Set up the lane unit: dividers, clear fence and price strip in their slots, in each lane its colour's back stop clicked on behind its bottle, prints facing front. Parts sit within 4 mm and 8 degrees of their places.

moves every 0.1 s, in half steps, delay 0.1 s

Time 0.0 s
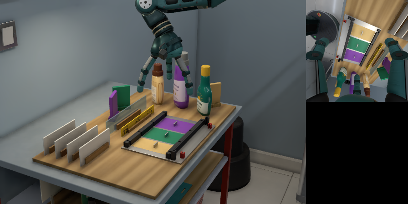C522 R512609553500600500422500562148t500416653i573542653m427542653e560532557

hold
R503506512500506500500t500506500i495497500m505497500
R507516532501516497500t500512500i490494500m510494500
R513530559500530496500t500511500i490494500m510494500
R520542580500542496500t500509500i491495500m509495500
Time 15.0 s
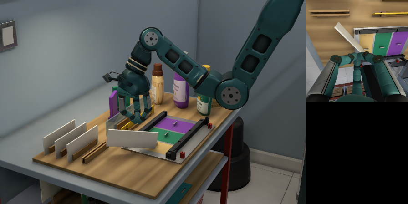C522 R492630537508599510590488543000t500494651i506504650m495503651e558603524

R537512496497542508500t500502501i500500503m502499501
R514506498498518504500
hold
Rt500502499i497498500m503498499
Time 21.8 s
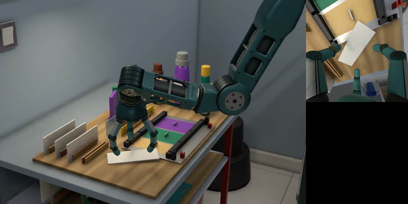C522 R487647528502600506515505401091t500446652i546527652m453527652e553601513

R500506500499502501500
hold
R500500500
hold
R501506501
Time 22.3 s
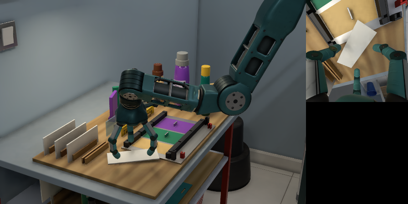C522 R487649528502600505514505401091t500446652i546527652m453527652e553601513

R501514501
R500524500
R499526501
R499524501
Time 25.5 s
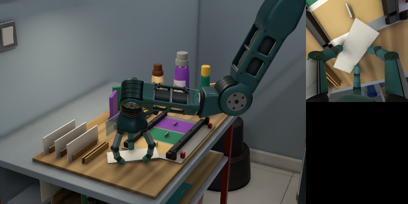C522 R487655529501600505514505401069t500451653i534520653m466520653e554602513

hold
Rt500507499i501501500
Ri499499500m501499500
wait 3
Rt500509499i493496498m506497499
Ri493496499m507496499
Ri493496499
Ri493496499
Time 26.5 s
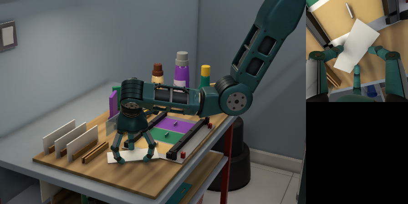C522 R487655529501600505514505401068t500453653i535520653m466520653e554602513

Rm507496498
Ri493496498
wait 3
R501500501
R500492503i499500501m499500501
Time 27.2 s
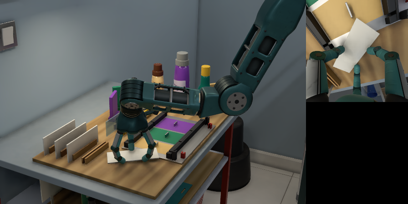C522 R487655528501600506514506401061t500457652i532519652m469518652e554602513

R500482503
R500476500t500506499m497501501
R501478499m499501500
R501482499
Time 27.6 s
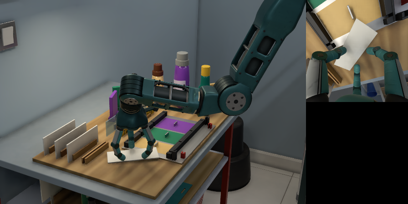C522 R487652529502600505514505401058t500461652i532518653m468518653e554602513

R499490499m501500500
hold
hold
R500500500t500488502i506504501m494504501
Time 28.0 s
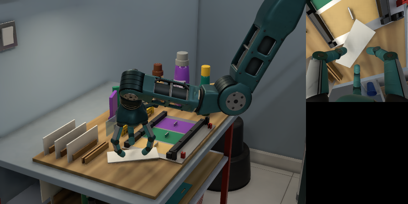C522 R487650528502600505514505401058t500462651i532518653m468519653e553602513

hold
Rt500489501
Rt500493500i505503500m495503500
Rt500495499i504503499m495503499
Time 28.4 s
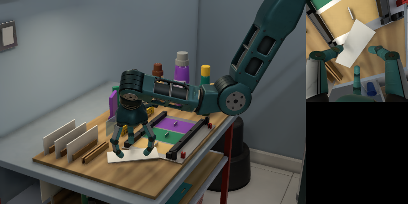C522 R487649528502600505514505401073t500451653i537521654m463522654e553602513

Ri504503499
Ri505503499m495503499
Ri505503500m495503500
Ri505503500
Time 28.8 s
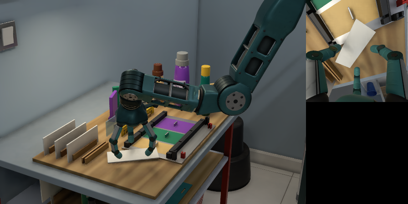C522 R487649528502600505514505401084t500446652i542524653m458524653e553602513

hold
hold
hold
R504504504499500501500
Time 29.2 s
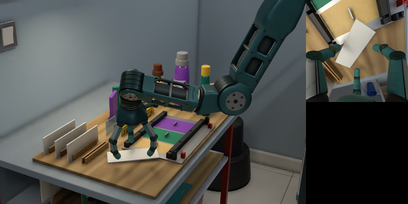C522 R487650528502600505514505401090t500446652i546527653m454527653e553602513

R507508507494500503500
R507514510493500501500
R507518510494500503500
R505520506
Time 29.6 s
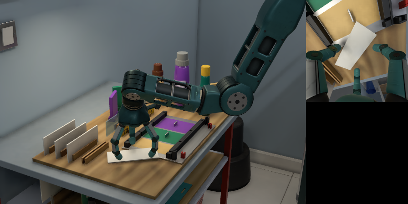C522 R488652530501600501514501401091t500446652i546527653m454527653e555602514

R501516501
R500508494
R502502487
R504500483
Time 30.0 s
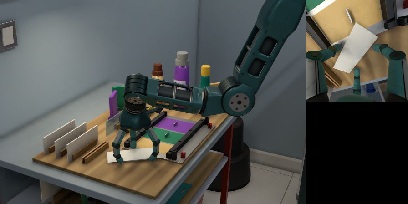C522 R488655529500600500514500401091t500446652i546527653m454527653e557603515

R504500478
R503500476
R503502476
R502502479
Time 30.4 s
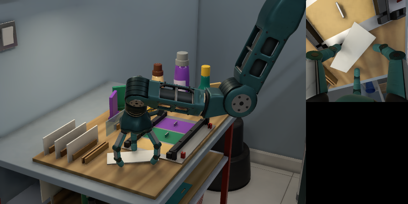C522 R489655525500600501514501401091t500446652i546527653m454527653e557603513

R502502487
R500504497
R500504503
hold
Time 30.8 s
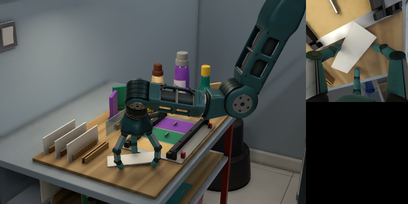C522 R489655523500600501514501401091t500446652i546527653m454527653e557603512

hold
hold
R500502503
R500504503
R500506503
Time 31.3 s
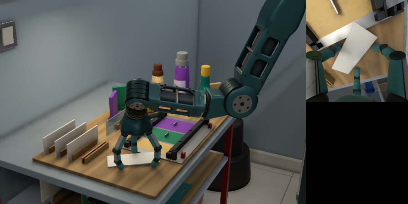C522 R489656523500600501514501401091t500446652i546527653m454527653e557603513

R500506503i500500499m499501499
hold
R500506500m498501499
hold
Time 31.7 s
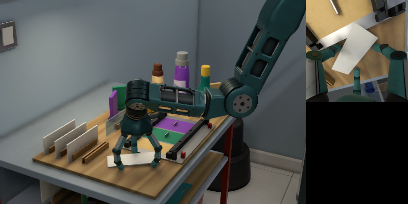C522 R489656523500600500514500401091t500446652i547527652m453527652e557603513

R500504500500500500500
Rt500503500i497498501m503498501
Rt500505500i495497501m505497501
Rt500505500
Rt500505500
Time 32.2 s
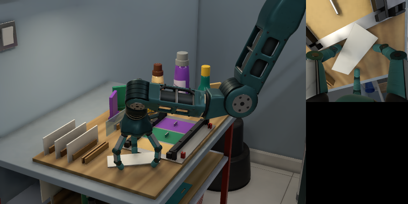C522 R489656523500600500514500401089t500448652i546527652m454527652e557603513

Rt500505500m504497500
Rt500505500i496497500
Rt500499500m504497500
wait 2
Rm504497500
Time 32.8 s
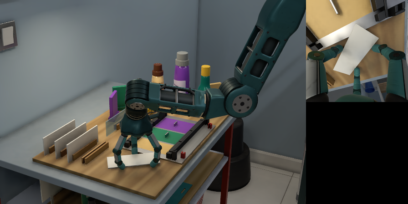C522 R489656523500600500514500401083t500451652i544525652m458525652e557603513

Ri496497500
hold
Rm504497500
Ri496497500
hold
Rm504498500
R500506503i496497500
Rm501500500
hold
Rt500509500i494497500m506497500
hold
hold
Ri495497500m507496499
Rm507496499
hold
Ri497498500m507496499
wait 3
Rt500511499i499499500m504497501
hold
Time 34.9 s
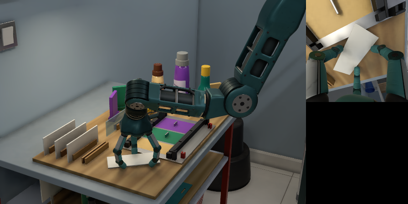C522 R489656523500600500514500401077t500452653i541524652m461523652e557603513

hold
Rm503498500
hold
Ri498499500
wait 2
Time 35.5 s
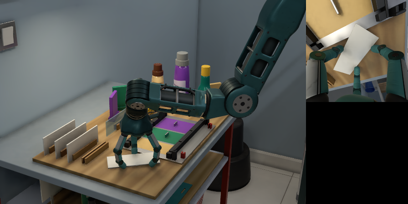C522 R489656523499600500514500401078t500453653i542524652m461523653e557603513

hold
R500502500
R500496500
R500490500
R500484500
R500478500
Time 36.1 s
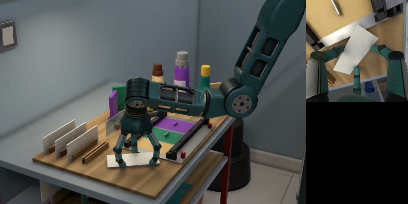C522 R489655523500600500514500401077t500454653i542524653m460523653e557603513

R500478500
R500482500
R500488500
R500494500
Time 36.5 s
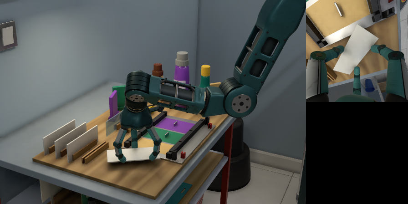C522 R489650523500600500514500401077t500454653i542524653m460523653e557603513

hold
hold
R509488519499508499500
R519476542499516499500
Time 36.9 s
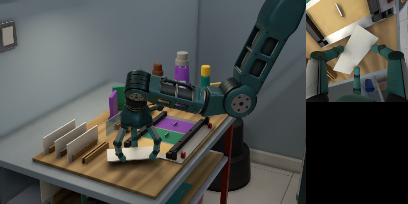C522 R490650524500600500513500401077t500454653i542524653m460523653e557603513

R532468568499522499500
R544464587499528499500
R556466600500532500500
R563470608500534500500
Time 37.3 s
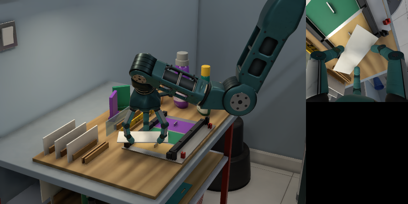C522 R498642540501600499494499400077t500454653i542524653m460523653e559604517

R564476609500534500500
R567484609499532501500
R566494602496530501500
R561504593494528503500
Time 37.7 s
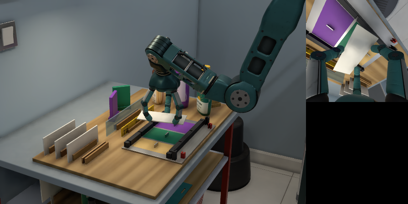C522 R512638564499600497470496405077t500454653i542524653m460523653e563605525

R548518573493524504500
R533532551493518504500
R519538526
R505536506500502500500
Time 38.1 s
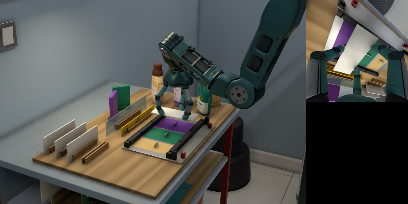C522 R522643578495599491455490411077t500454653i542524653m460523653e567605531

R499522499
hold
R500500500
hold
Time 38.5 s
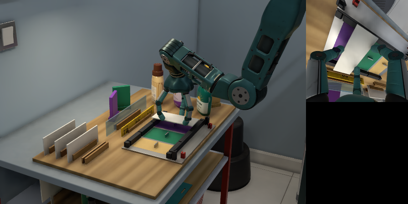C522 R522647578495599491455490411077t500454653i542524653m460523653e568605530

hold
R500502500
R500506500
R500510500
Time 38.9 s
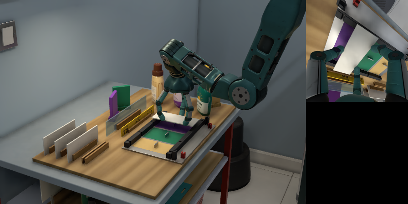C522 R522647578495599491455490411077t500454653i542524653m460523653e568605530

R501514501
R501512501
R500508500
hold
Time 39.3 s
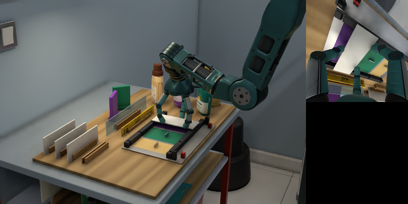C522 R522650578495599491455490411077t500454653i542524653m460523653e569605530

hold
R500500500
hold
Rt500490500i504503500m495503500
Rt500489500i507504500m493504500
Rt500488500i507504500m493504500
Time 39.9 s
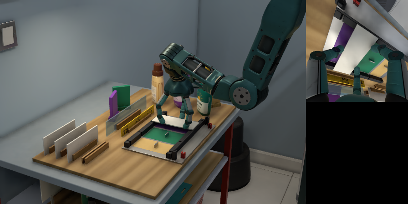C522 R522650578495599491455490411081t500451653i543525653m459524653e569605530

Rt500495500i503502500m497502500
Rt500502500i499500500m500500499
Rt500504499
Rt500504500
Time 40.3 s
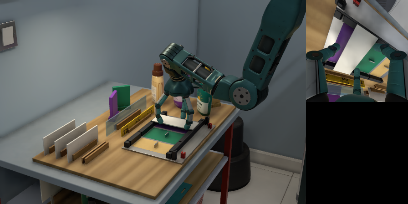C522 R522650578495599491455490411092t500444653i548528653m454526653e569605530

Rt500502499
hold
Rt500501500
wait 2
R500490500
R500480500
R500474500
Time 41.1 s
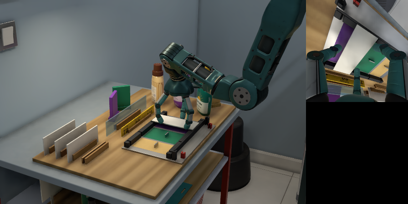C522 R522649578495599491455490411089t500448653i547527653m455526652e569605530

R500476500
R500486500
hold
hold
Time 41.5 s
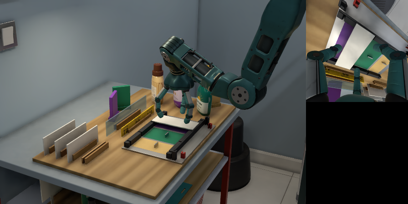C522 R522645578495599491455490411089t500448653i547527653m455526652e568605531

R494498497506488495500t500503500i498499500m502499500
R490496495513474491500t500508500i493496500m507496500
R485494492521460484500t500512500i490494500m510494500
R481492491526448479500t500512500i490494500m510494500
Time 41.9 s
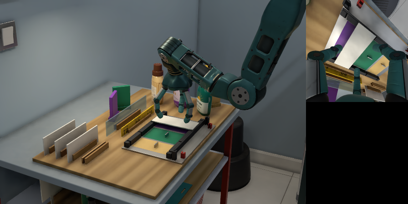C522 R521644578499600496463496407084t500451653i545526653m456525652e567605529

R478490488530442473500t500513500i489494500m510494500
R478490488531440469500t500512500i489494500m510494500
R478492488531440463500t500506500i489494500m510494500
R478496490532442460500t500504500i495497500m504498500
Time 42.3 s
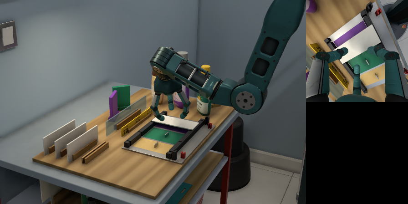C522 R517642577516596521507520402054t500467653i532519653m469518652e568606524

R479500492529450463500
R486506494524458467500t500506498i496497498m504498498
R492518500520468474500t500501500i498499500m502499500
R497528506514480482500
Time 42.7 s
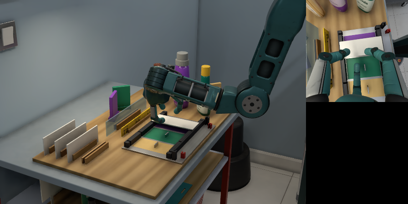C522 R513641576529582549550531419043t500472653i526515653m474515652e570607520

R504532510506492492500
R508532512t500499500
R505520509500502503500
hold
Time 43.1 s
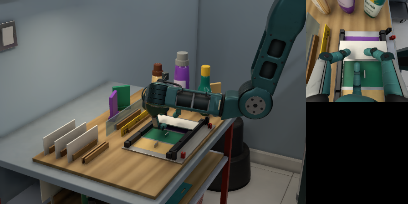C522 R513648578531576557560531426041t500472653i525515653m475514652e571607519

R500500500499500501500
hold
hold
R500506500
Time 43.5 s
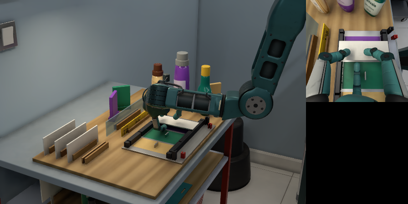C522 R513649578530577557559532426041t500471653i525515653m475514652e571607519

R503512503
R507510510
R509504516
R509500516
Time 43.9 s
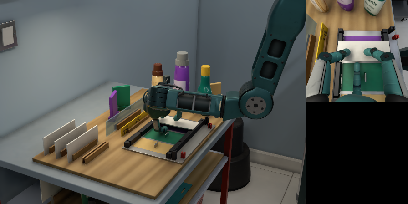C522 R514650579530577557559532426041t500471653i525515653m475514652e572607519

R508500515
hold
hold
hold
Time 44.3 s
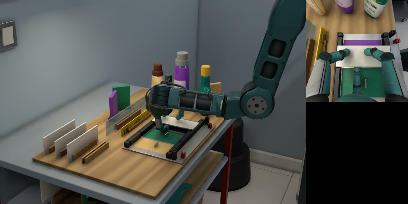C522 R516651582530577557559532426041t500471653i525515653m475514652e573607520

Rt500506500i494497500m505497500
Rt500511500i490494500m510495500
Rt500512500i489494500m510494500
Rt500502499i497498499m502499499
Rt500503498i493496497m506496497
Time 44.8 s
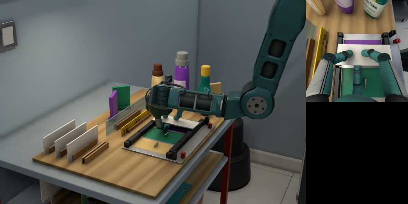C522 R516650582530577557559532426025t500481653i518510653m481511653e573607520

Rt500506497i489494494m511494494
Rt500510496i486492493m514492493
Rt500507497
R499502501t500505498i488493494m513492493
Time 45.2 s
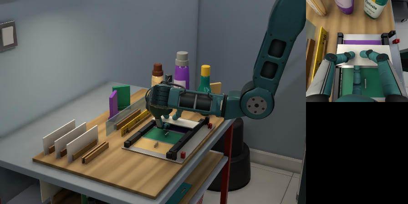C522 R516650582530576557559532426016t500487650i514508651m483510652e572607520

hold
hold
hold
hold
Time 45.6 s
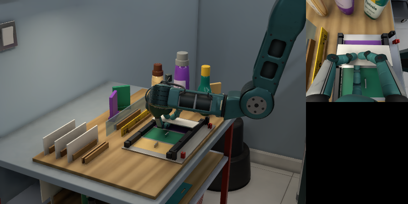C522 R516650582530576557559532426009t500491648i509505648m483510652e572607520

hold
R500502500
R500498500
R499494499
R499488499
R500484500t500501500m513492494
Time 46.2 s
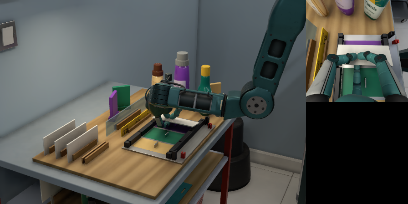C522 R516649582530576557559532426007t500492648i508505648m484509651e572607520

R503482503
R504486504
Rt500502500i494496498m511494495
Rt500502499i494496497
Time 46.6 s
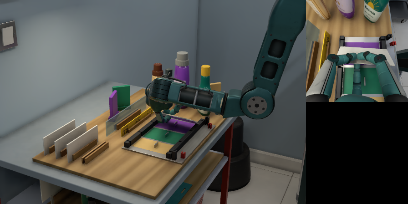C522 R516646582530577557559532426004t500492648i507504648m488507650e573607520

R500500500t500503499i493496497
R503494506t500508495i487492491m517490489
R505488512t500510494i484491489m519489487
R504490510m519489487
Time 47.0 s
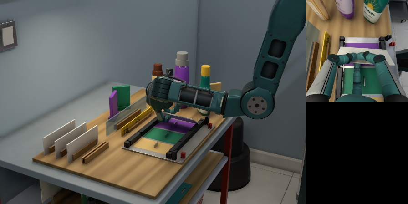C522 R516645583530577557559532426002t500492649i507504649m489506650e573607520

R503494506t500506497i489494493m514492491
R501498501t500504498i492495495m512493493
hold
hold
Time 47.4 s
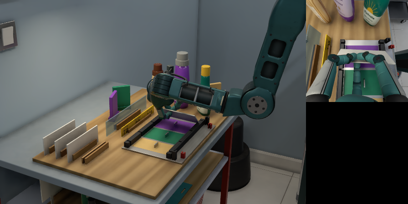C522 R517643584530577557559532426001t500492648i506504648m490506650e573607520

hold
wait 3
R500478500
R499458499499500501500
R494456487494502508500
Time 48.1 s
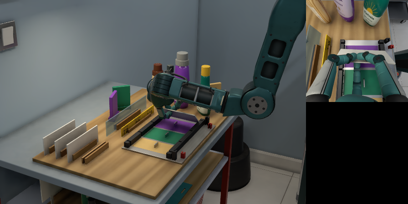C522 R517642584530577557559532426002t500492649i506504649m490506650e573607520

R484462471485504516500
R470468446472504526500
R455472424460504531500t500505497i490494494m513492492
R448478407455502531500t500507496i488493492m515491490
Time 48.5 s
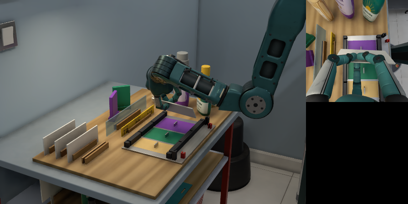C522 R513633577521586547554530421002t500492649i506504649m490506650e572607520

R445486398452498528500t500509495i486492490m517490488
R448496399454496523500t500510494i485492489m518489487
R453504407458494517500
R462516426468492510500
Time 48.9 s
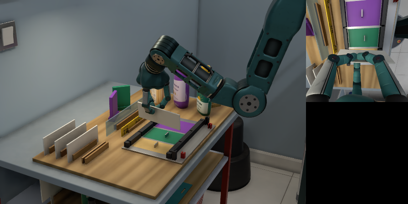C522 R501631555501599515550512414001t500493648i506503649m490506650e567606520

R474526448477494507500
R487534474
R498534491496500501500t500507496i488493491m515491490
R501520499t500504498i492495494m512493493
